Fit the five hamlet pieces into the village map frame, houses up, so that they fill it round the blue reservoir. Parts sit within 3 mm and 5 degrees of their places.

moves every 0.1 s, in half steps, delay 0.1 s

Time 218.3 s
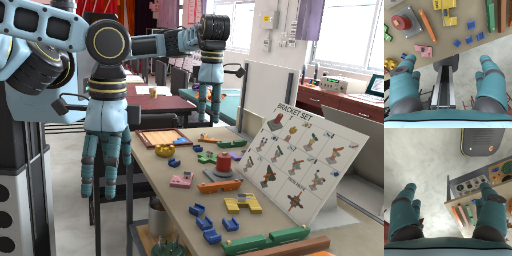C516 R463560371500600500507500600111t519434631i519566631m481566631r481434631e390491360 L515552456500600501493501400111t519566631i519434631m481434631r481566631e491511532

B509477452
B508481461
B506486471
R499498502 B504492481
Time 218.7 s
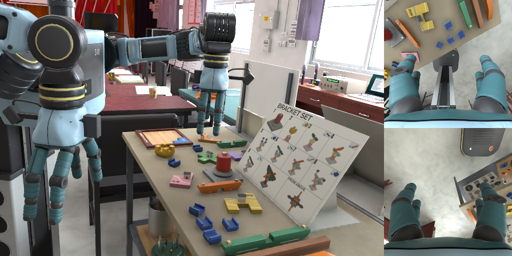C516 R455560359500600500517500599111t519434631i519566631m481566631r481434631e380491354 L515552439500600500483500401111t519566631i519434631m481434631r481566631e500511513

hold
hold
hold
hold
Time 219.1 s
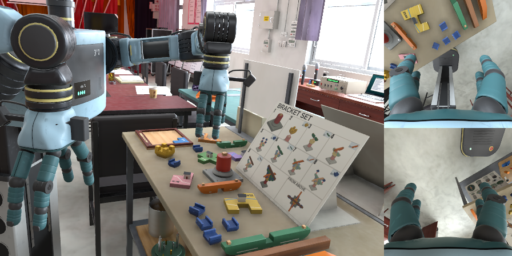C516 R454560358500600500518500598111t519434631i519566631m481566631r481434631e379491353 L515552437500600500482500402111t519566631i519434631m481434631r481566631e501511511

hold
hold
hold
hold
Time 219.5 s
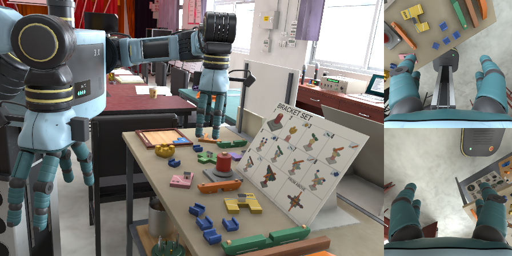C516 R454560357500600500518500598111t519434631i519566631m481566631r481434631e379491353 L515552436500600500482500402111t519566631i519434631m481434631r481566631e501511511

hold
hold
hold
L505512513500498500500t500494500i500506500m500506500r500494500
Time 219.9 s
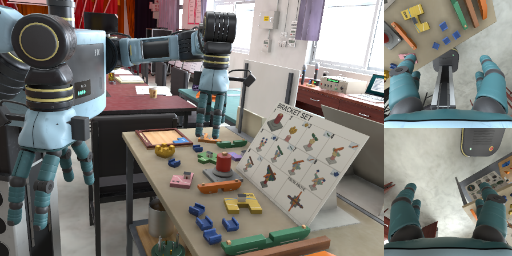C516 R454560358500600500518500598111t519434631i519566631m481566631r481434631e379491353 L515552437500600500482500402111t519566631i519434631m481434631r481566631e501511511

L514528525500494500500t500488500i500512500m500512500r500488500
L527550543500490500500t500488500i500512500m500512500r500488500
L538566555500486500500t500489500i500511500m500511500r500489500
L548584569500484500500t500489500i500511500m500511500r500489500
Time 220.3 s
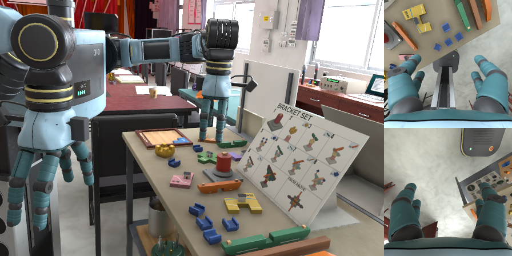C516 R454560358500600500518500598111t519434631i519566631m481566631r481434631e379491353 L519560443500600500487500401088t519552631i519447631m481447631r481553631e502514515

L554598579500482500500t500489500i500511500m500511500r500489500
L560606584500480500500t500489500i500511500m500511500r500489500
L560610588500478500500t500489500i500511500m500511500r500489500
L560610588500478498500t500489500i500511500m500511500r500489500
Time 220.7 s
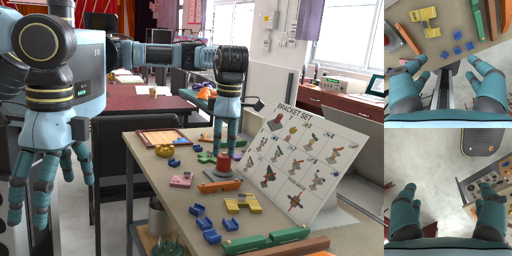C516 R454560358500600500518500598111t519434631i519566631m481566631r481434631e379491353 L528576455499600500498500400062t519538631i519459631m481459631r481541631e502522526

L560610586500478498500t500488500i500511500m500511500r500489500
L554608578500480498500t500488500i500512500m500512500r500488500
L547604567500482498500t500493500i500512500m500512500r500488500
L535594551500486498500t500494500i500505500m500505500r500495500
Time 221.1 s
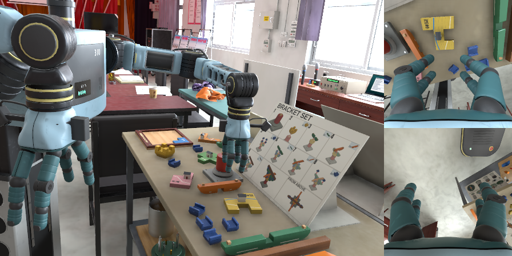C516 R454560358500600500518500598111t519434631i519566631m481566631r481434631e379491353 L537593467499600500508500400038t519526631i519472632m481472632r481528632e501529533

L524582538i500506500m500506500r500494500
L511564522t500496499i500505499m500505499r500495499
L505550511t500491497i500514496m500514496r500486496
L501534506t500499500i500502500m500502500r500498500
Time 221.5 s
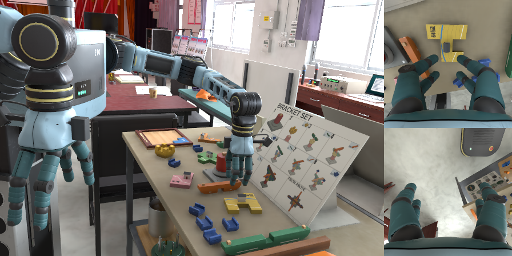C516 R454560358500600500518500598111t519434631i519566631m481566631r481434631e379491353 L539603470500600500511500401023t519520630i519480630m481480630r481520630e500534534

L499522502
hold
L499504502500498500500
L499500502t500501500i500499500m500499500r500501500
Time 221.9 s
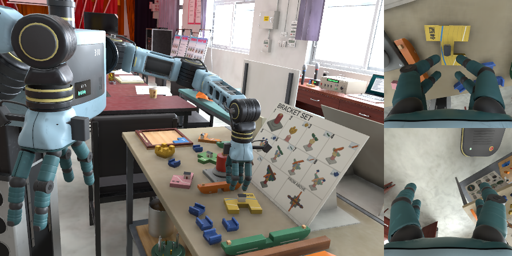C516 R454560358500600500518500598111t519434631i519566631m481566631r481434631e379491353 L539605470500600500511500401028t519522631i519477631m481477631r481523631e499535534

hold
L499498502500500500500
hold
L499502502
L499514504
L499528504
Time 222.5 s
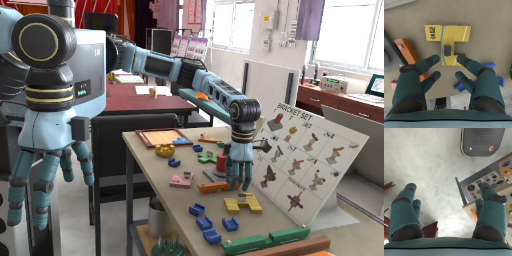C516 R454560358500600500518500598111t519434631i519566631m481566631r481434631e379491353 L539605470500600500512500401029t519523631i519477631m481477631r481523631e499535534

L501542506
L501550506
L501548504
L499540502
